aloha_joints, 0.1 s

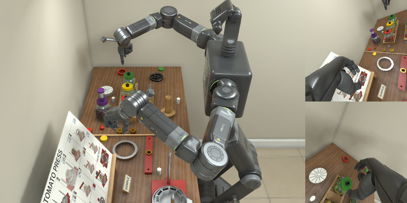R joints 102 41 -103 89 71 -110 128, 512 -320 254, 0 -1 -100, 9 -100 1, 65, tips 15 7 124, 24 86 125, 7 87 126, -10 40 66, -21 39 59. L joints 87 79 -66 111 98 -73 -1, 418 331 333, 0 0 -100, -82 57 0, 26, tips 14 -26 124, 24 -67 125, 6 -67 125, -10 -40 66, -22 -39 60. Torso joints 387. Base. Camera 216 1206 1191, 6 -77 -63, -100 -8 0
[1.526, 1.378, -1.154, 1.937, 1.716, -1.272, -0.021, 0.27, 0.014, -0.026, 0.124, 0.024, -0.067, 0.125, 0.006, -0.067, 0.125, -0.010, -0.040, 0.066, -0.022, -0.039, 0.060, 1.785, 0.715, -1.793, 1.552, 1.231, -1.919, 2.227, 0.67, 0.015, 0.007, 0.124, 0.024, 0.086, 0.125, 0.007, 0.087, 0.126, -0.010, 0.040, 0.066, -0.021, 0.039, 0.059, 0.387, 0.000, 0.000, 0.000]

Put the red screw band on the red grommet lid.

[1.525, 1.377, -1.154, 1.936, 1.716, -1.272, -0.021, 0.27, 0.015, -0.026, 0.124, 0.024, -0.067, 0.125, 0.006, -0.067, 0.125, -0.010, -0.040, 0.066, -0.021, -0.039, 0.060, 1.785, 0.715, -1.793, 1.550, 1.231, -1.918, 2.226, 0.68, 0.015, 0.007, 0.124, 0.024, 0.087, 0.125, 0.007, 0.087, 0.126, -0.010, 0.040, 0.066, -0.021, 0.039, 0.059, 0.387, 0.000, 0.000, -0.001]
